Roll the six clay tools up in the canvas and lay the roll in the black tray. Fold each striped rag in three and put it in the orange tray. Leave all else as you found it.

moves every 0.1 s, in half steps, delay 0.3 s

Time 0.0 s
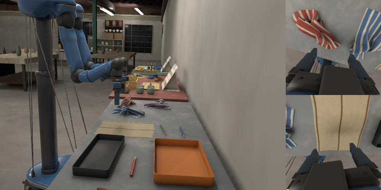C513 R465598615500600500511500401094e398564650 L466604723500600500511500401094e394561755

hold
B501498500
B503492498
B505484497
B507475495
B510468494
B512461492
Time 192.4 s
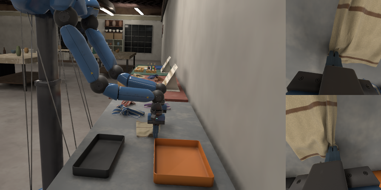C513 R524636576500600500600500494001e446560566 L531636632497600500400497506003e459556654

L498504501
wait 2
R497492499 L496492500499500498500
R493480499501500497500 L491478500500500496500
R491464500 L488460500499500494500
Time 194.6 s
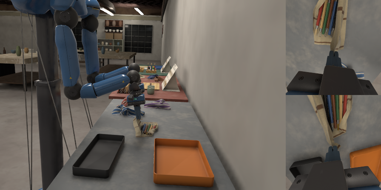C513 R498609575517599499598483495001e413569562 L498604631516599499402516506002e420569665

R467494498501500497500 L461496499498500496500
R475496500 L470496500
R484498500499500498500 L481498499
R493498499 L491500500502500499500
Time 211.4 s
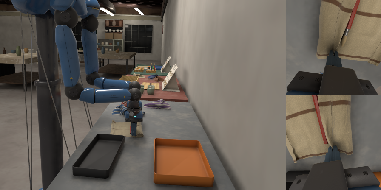C513 R493634577500600500600500507002e415569562 L492634633500600500400500494002e419569666

R497494499 L498494501
R496488500501502502500 L498488501500502500500
R493480499 L496480500
R490476499500502500500 L493476499500502500500
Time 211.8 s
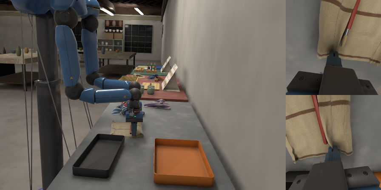C513 R493634577501600500600499507002e415569562 L492634633500600500400500494002e419569666

R483480498 L487480501
R476484497 L478484498
R473492497 L474494498
R471504498 L472504499
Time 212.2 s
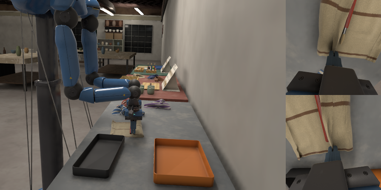C513 R492630577500600500600500505002e413569562 L491630633500600500400500495002e418569666

R477516499 L477514499
R486522499 L486522499
R497524499 L497524499
R506522499 L504522500
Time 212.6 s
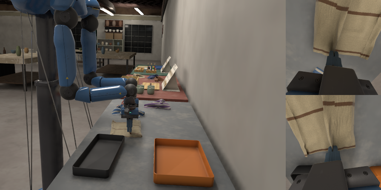C513 R486629576500600500600500505002e408569561 L486629633500600500400500495002e413569668

R513514499 L512514500
R517506502 L517506502
R514502501 L516502500
R510500501 L512500500
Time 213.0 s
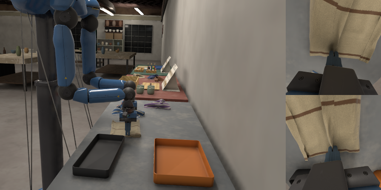C513 R485634576500600500600500505002e407569560 L484634633500600500400500495002e413569669

hold
hold
hold
R497500499500500500505 L498500501500500500505
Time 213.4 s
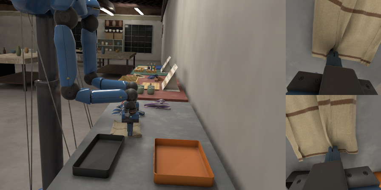C513 R488635576500600500600500505002e410569561 L487635633500600500400500495002e415569667

R497498499500500500511 L496498500500500500511
R496496500 L493498499
R493494499500500500519 L493496499500500500521
R488486500 L490486499
R486476499500502500506 L486474499500500500507
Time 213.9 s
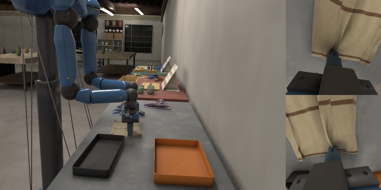C513 R488635576500600500600500505003e410569561 L487635633500600500400500495002e415569668

R478464498 L478462498500502500500
R470456499 L469456494
R455466497500502500500 L456468490500502500500
R443482495500504500503 L446482489500504500503
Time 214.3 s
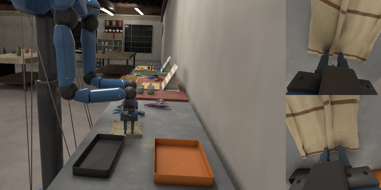C513 R486632576500600500600500504028e407569560 L485632633500600500400500495029e413569669

R440490494 L441490489
R445494496500502500500 L444494490501502502500
R454504500 L453502494
R464512501 L464512497498502501500
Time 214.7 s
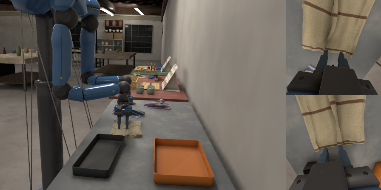C513 R476625576500600500600500503031e398569558 L476625631501600500400501497032e407569672

R475514500 L475514500
R482512501 L484510500
L491506500
hold
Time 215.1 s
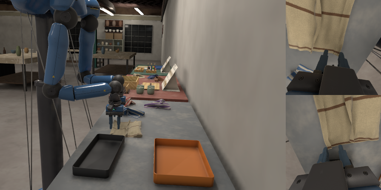C513 R466625575501600500600499502031e388567556 L465625630500600500400500499032e401568678

R500500500
hold
hold
R498506501 L500506500
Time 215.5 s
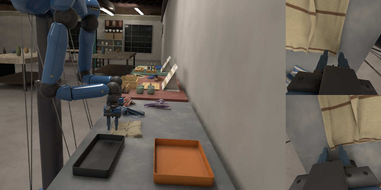C513 R463627575500600500600500502031e386567555 L463627630500600500400500499032e400568679

R497512504 L497512499500500500497
R494518506 L494518501
R492522507 L492524502
R494524506 L494524501
R494522506500502500497 L494522501
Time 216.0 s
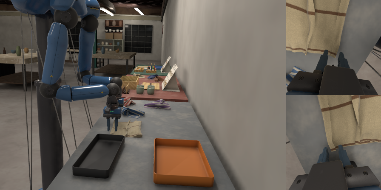C513 R463629576500600500600500502031e386567555 L462629630500600500400500499032e400568679

R494518506 L494518501
R496514505 L496514500
R496512502 L497510499
R498508501 L497508499500500500497
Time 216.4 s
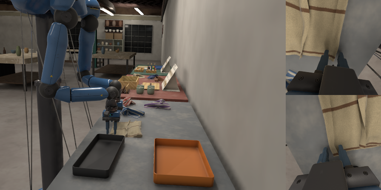C513 R461634577500600500600500501030e385566554 L461634630500600500400500499029e399567680

L498504501500500500497
hold
hold
L500502500
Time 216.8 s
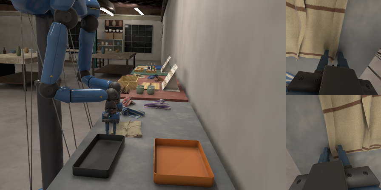C513 R461636578500600500600500501028e385566553 L460636630500600500400500499029e399567680

hold
hold
R501500502500500500496 L500502500500500500497
R503500501500500500492 L503502501
R504500500 L504502500500500500497
